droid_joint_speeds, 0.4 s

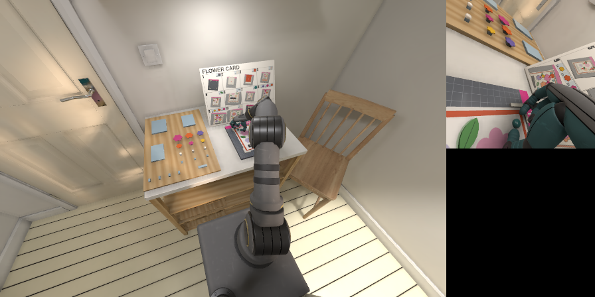R joints 16 42 -16 75 56 64 -99, 570 -129 13, 3 3 -100, 70 71 4, 16, tips 14 18 90, 15 56 92, 6 37 59. Torso joints 431. Base. Head -18 50. Camera 13 135 579, 61 -20 -77, -31 -95 0

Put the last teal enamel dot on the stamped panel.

[-0.01, -0.04, -0.01, -0.02, -0.03, 0.04, 0.06, 0.79, 0.000, 0.000, 0.000, 0.000, 0.000, 0.000, 0.000, 0.000, 0.003, 0.000, 0.000, 0.000, 0.000, 0.00, 0.00]
